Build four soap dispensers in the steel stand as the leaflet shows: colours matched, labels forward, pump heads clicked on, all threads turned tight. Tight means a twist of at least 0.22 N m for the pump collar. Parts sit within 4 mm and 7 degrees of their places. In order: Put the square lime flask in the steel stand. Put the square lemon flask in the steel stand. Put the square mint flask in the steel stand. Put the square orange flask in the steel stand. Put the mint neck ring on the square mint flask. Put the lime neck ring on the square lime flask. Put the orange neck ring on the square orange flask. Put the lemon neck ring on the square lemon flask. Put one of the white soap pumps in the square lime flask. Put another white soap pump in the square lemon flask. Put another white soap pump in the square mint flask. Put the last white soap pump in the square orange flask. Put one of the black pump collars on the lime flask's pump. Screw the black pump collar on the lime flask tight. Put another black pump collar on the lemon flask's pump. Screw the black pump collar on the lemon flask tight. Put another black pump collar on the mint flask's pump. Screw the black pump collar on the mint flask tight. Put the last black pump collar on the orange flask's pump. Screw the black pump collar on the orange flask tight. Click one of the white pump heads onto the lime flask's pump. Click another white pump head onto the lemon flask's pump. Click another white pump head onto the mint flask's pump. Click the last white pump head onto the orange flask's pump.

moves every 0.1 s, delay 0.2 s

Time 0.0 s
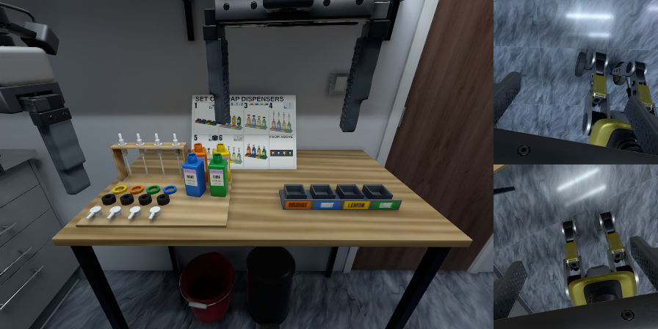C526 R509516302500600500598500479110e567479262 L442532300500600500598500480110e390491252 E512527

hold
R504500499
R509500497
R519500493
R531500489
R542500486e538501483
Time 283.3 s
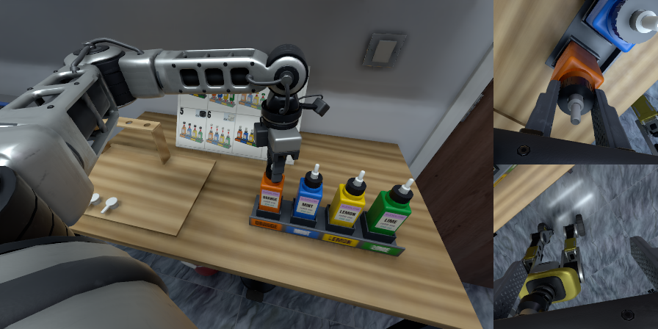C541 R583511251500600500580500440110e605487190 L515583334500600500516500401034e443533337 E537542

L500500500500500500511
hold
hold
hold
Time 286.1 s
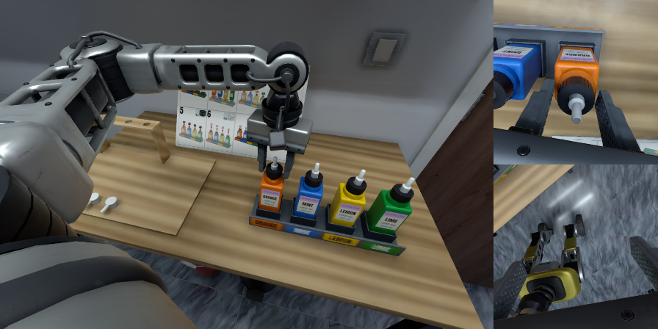C541 R583511251500600500580500440110e605486190 L515583334500600500404500530045e443531337 E537542

L500500500500446500500
L500500500500446500500
L500500500500447500500
L500500500500447501500
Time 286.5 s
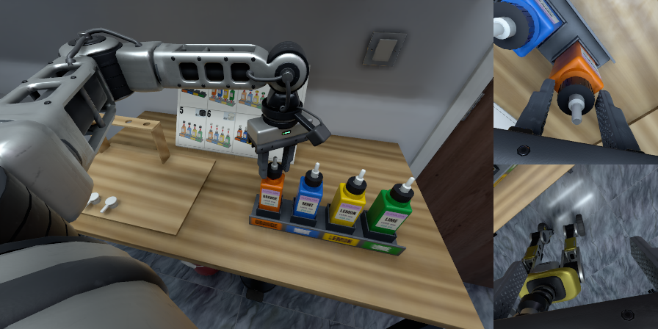C541 R583510251500600500580500440110e605486190 L515583334500600499413500450045e443530337 E537542

L500500500500458501500
L500500500500480500500
hold
hold
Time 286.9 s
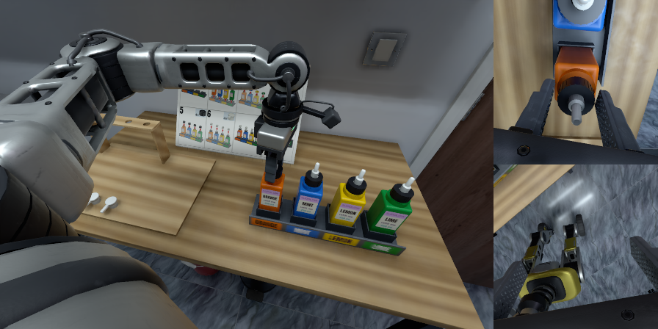C541 R583510251500600500580500440110e605486190 L515583334500600500463499407045e443530337 E537542

L500500500500500500483
hold
hold
hold
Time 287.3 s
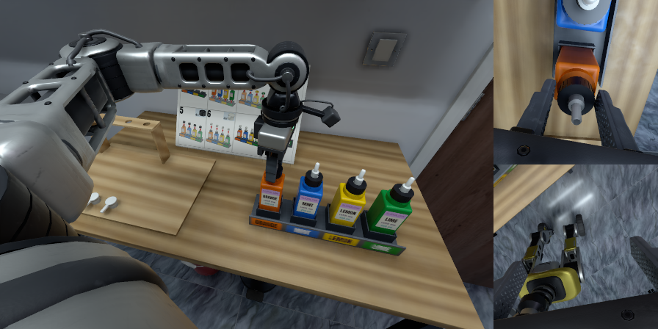C541 R583510251500600500580500440110e605486190 L515583334500600500465500406034e443530337 E537542

L500500500500513500500e501498500
L500500500500535500494
L500500499500549500500
L500501499500553500500
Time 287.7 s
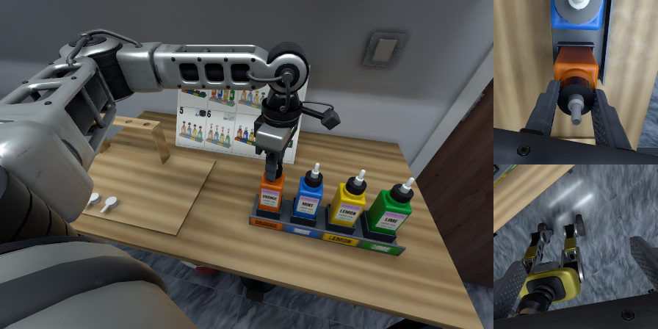C541 R583511251500600500580500440110e605486190 L515583334500600500457500410034e443530337 E537542

L500501500499553500500e501500500
L500500500499553500500
L500500500499554499500
L500501499500554499500
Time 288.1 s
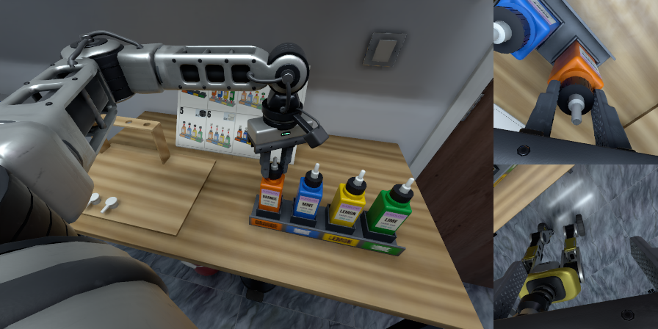C541 R583511251500600500580500440110e605486190 L515583334500600500406500465034e443530337 E537542

L500500499500554499500e500499500
Re501502502 L500500500499554500500
L501501500499554500500e500499500
L501500500500554499500
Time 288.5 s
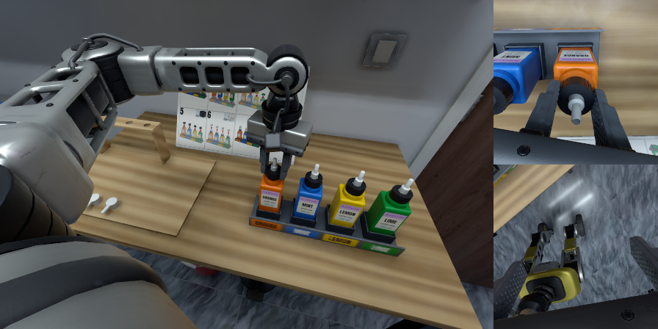C541 R583511251500600500580500440110e605487189 L515584334500600500416500554034e443532337 E537542

L500500500500553499500
L500500500499553499500
L500500500499554499500
L501500499499554500500
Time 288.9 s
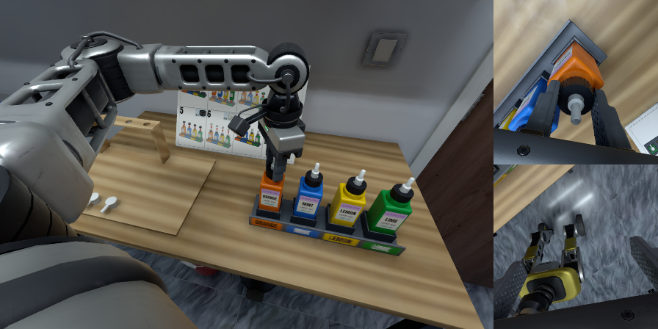C541 R583511251500600500580500440110e605487190 L515583334500600500482500598034e443531337 E537542

L501501499499554500500e500498500
L500501499499554499500
L500501500499553499500
L500500500499553500500
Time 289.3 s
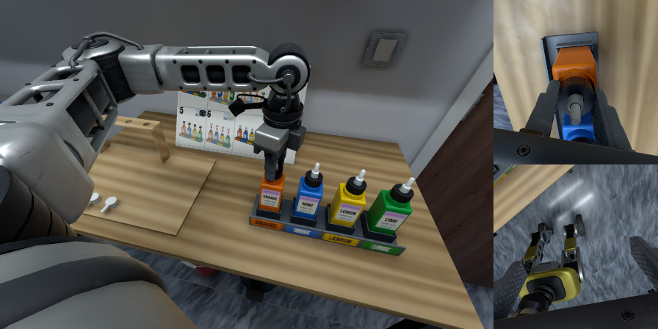C541 R583511251500600500580500440110e605487190 L515583334500600500560500580034e443531337 E537542

L500500500499554500500
L500501499500554500500
L500501499500554500500e500499500
L500500500499554500500
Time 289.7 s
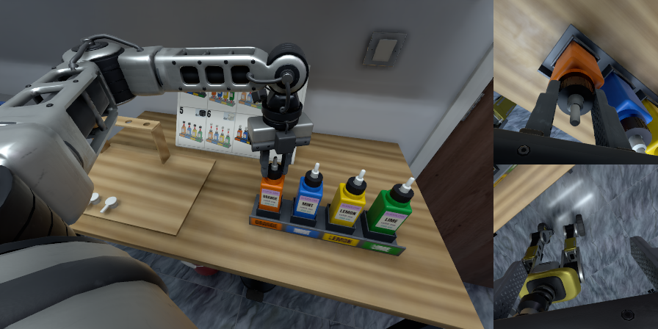C541 R583511251500600500580500440110e605487190 L515583334500600500599500510034e443532337 E537542

L500501500499554500500
L500501500500554500500
L500500500500553500500
L500500500499553500500
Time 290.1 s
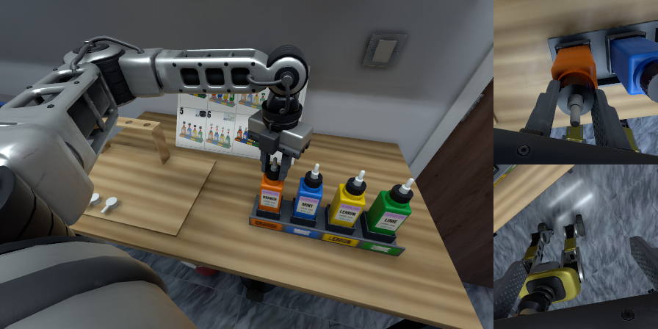C541 R583511251500600500580500440110e605487190 L515584334500600500575500434034e443532337 E537542

Re499500500 L500500500499542500500e500498500
L500500499500520500500
hold
hold
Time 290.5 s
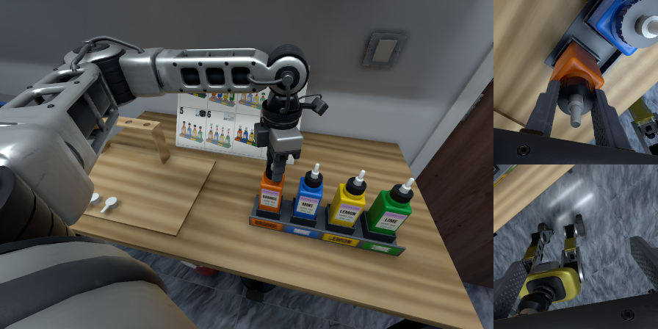C541 R583511251500600500580500440110e605487190 L515584334500600499520499402034e443532337 E537542

hold
L500500500499500500511
hold
hold
hold
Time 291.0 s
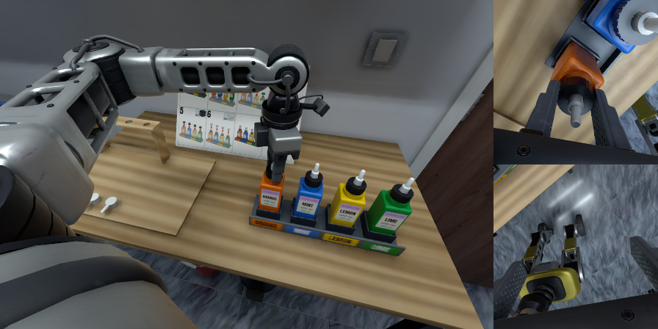C541 R583511251500600500580500440110e605487190 L515584334500600499516500401045e443532337 E537542

L500500500500488500500
L500500500500466500500
L500500500500450500500
L500500500501446500500
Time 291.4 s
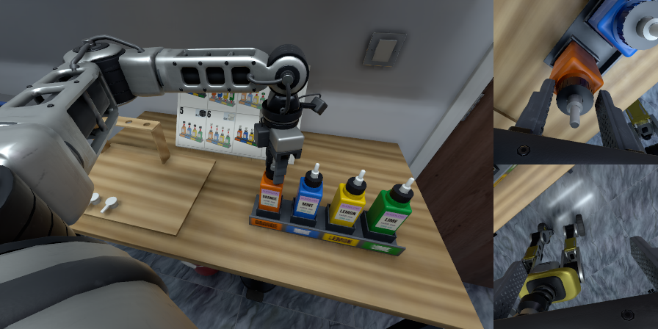C541 R583511251500600500580500440110e605487190 L515584334500600499531499405045e443532337 E537542

L500500500501446501500e500498501
L500500500500446500500
L500500500500445500500
L500500500500445500500
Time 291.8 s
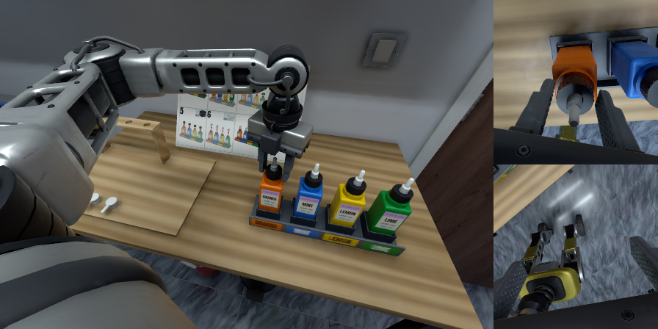C541 R583511251500600500580500440110e605487190 L515584334500600500590500457045e443532337 E537542

Re499500500 L500500500500446500500e500497500
L500500500500446500500
L500500500500445500500
L500501500500445501500
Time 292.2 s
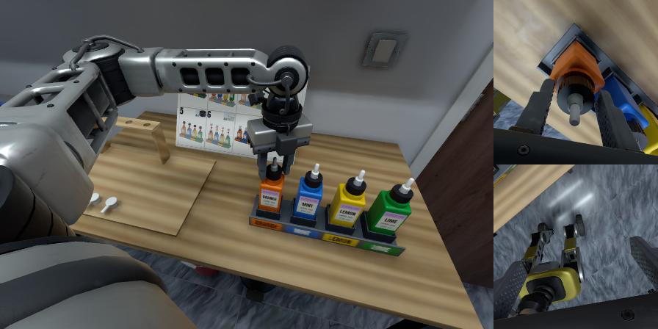C541 R583511251500600500580500440110e605487190 L515584334500600500592500538045e443532337 E537542

L500500500500446501500
L500500500500446500500e499496499
L500500500500446500500
L500499500500446500500
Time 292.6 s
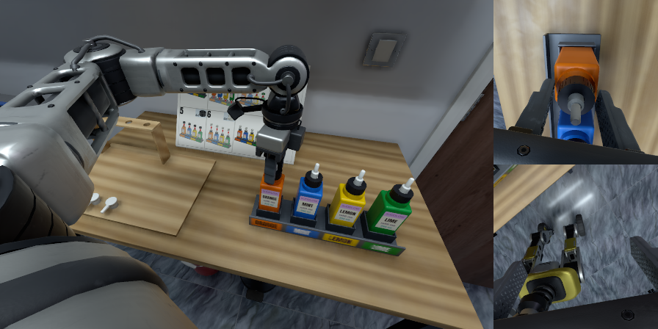C541 R583511251500600500580500440110e605486190 L515584334500600499543501590045e443532337 E537542

L500500500500445500500
L500501500500445501500
L500500500500446501500
L500500500501446501500
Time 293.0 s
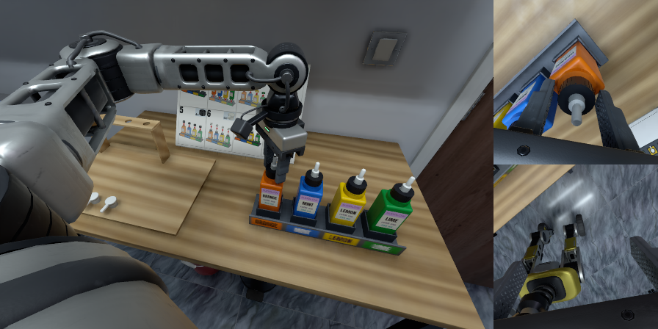C541 R583510251500600500580500440110e605486190 L515583334500600499462501592045e443531337 E537542

L500500500501446500500e500498500
L500500500500446500500
L499500500500445500500
L500500500500445501500e501498500
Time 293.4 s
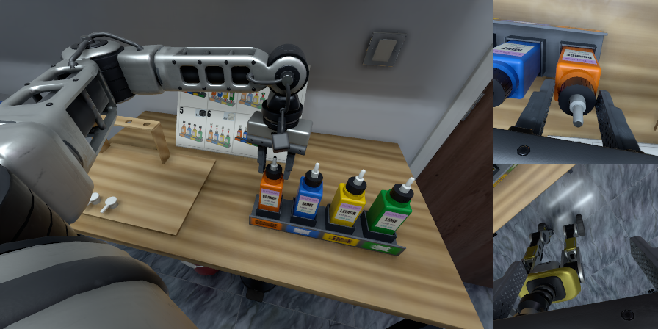C542 R583511251500600500580500440110e605486190 L515583334500600500406500534045e443531337 E537542

L500500500500446501500
L500500500500446500500
L500500500500458500500
L500500500500480500500
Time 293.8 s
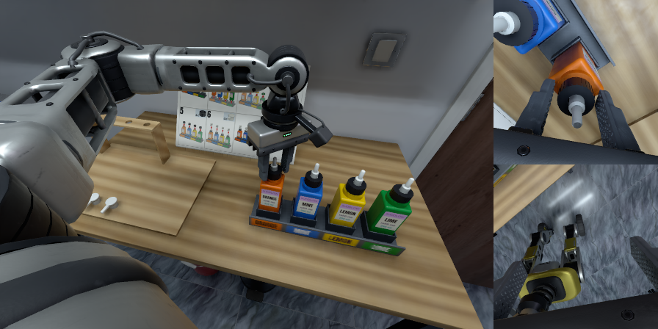C541 R583511251500600500580500440110e605487190 L515584334500600500417500444045e443531337 E537542

hold
hold
L500500500500500500483
hold
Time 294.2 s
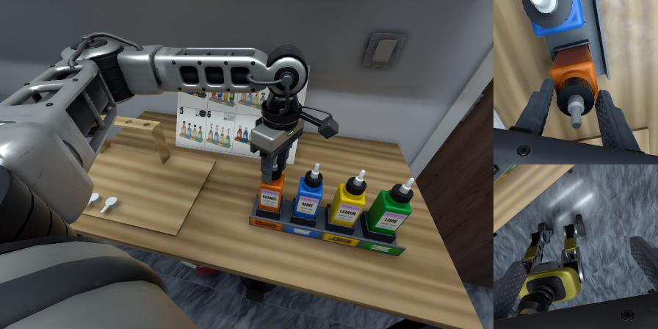C541 R583511251500600500580500440110e605487190 L515584334500600499436500423045e443531337 E537542

hold
hold
L500500500500501500493
hold
L500500500500500500500
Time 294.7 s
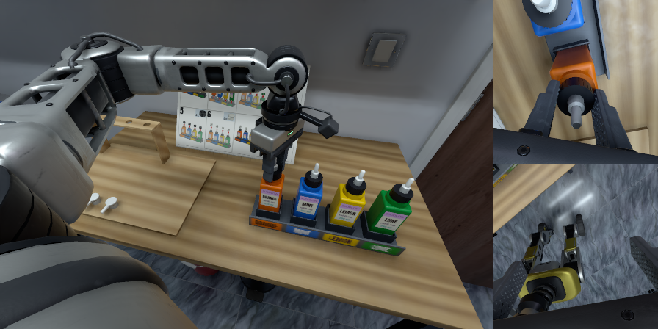C541 R583511251500600500580500440110e605487190 L515584334500600499436500423034e443531337 E537542

hold
hold
L500500500500522500500
L500500500500545500500e500499500
L500500500500553500500
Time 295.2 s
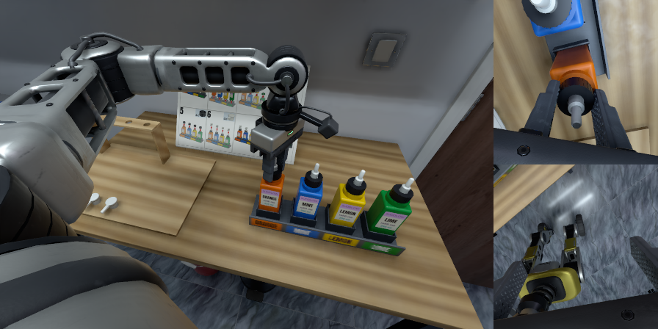C541 R583511251500600500580500440110e605486190 L515584334500600499435500424034e443531337 E537542

L500500500500553499500
L500500500500553499500
Re499500500 L501500500500554499500e500498500
L501500500500554499500
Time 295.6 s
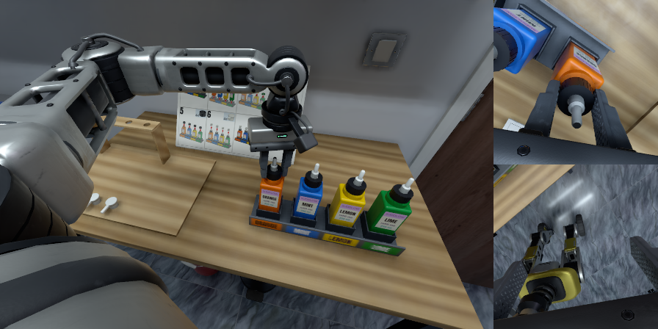C541 R583511251500600500580500440110e605487190 L515584334500600500401500487034e443531337 E537542

L501500500499553499500
L500500500499553499500
L500500499500553499500
L500500499500554499500
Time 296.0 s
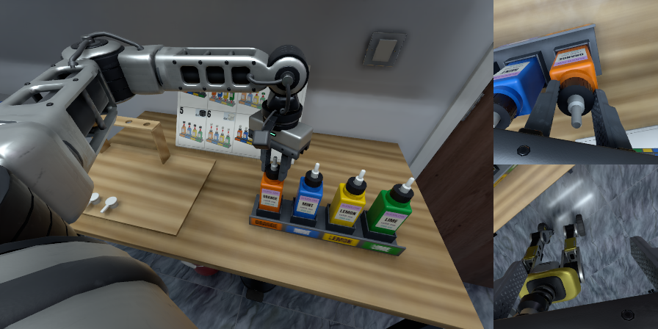C541 R583511251500600500580500440110e605486189 L515584334500600499430500571034e443531337 E537542

L501500500499554500500e500499500
L501500500499553500500
L500500499499553499500
L500500499499553499500
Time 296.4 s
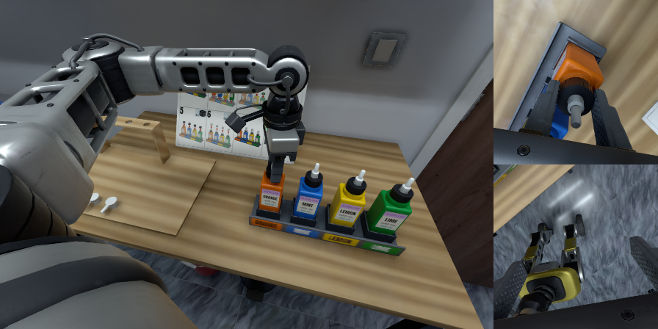C541 R583511251500600500580500440110e605486189 L515584334500600500504500600034e443531337 E537542

L500500499499553500500
L500500500499554500500e501498499
L500500500499552500500
L499500500500540500500
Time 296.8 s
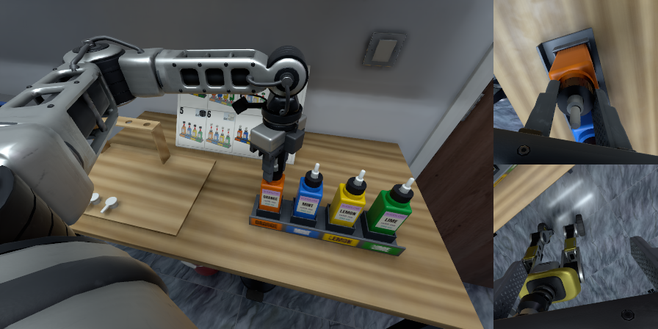C541 R583511251500600500580500440110e605486189 L515584334500600500575500566034e443532337 E537542

L500500499500529500500
L500500500500524500500
L500500500499523500500
L500500500499522500500
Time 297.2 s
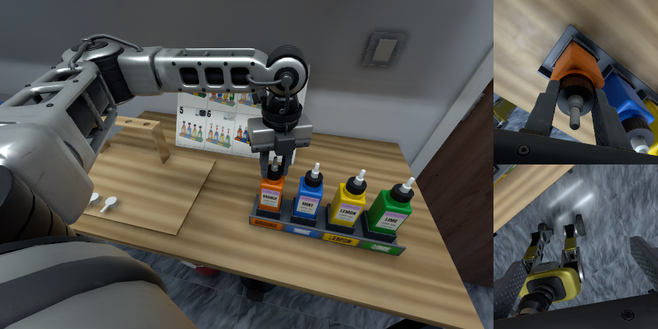C541 R583510251500600500580500440110e605486190 L515584334500600500599500514034e443532337 E537542

L500500500500522500500
L500500499500523500500
L500500499500523500500
L500500500500523500500
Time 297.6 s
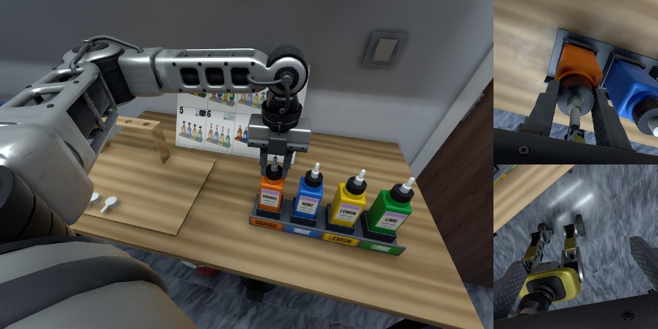C541 R583510251500600500580500440110e605486190 L515584334500600499598500480034e443532337 E537542

L500500500500522500500
L501500500500517500504e500497501
L501500500500511500500
L500500500500509499500
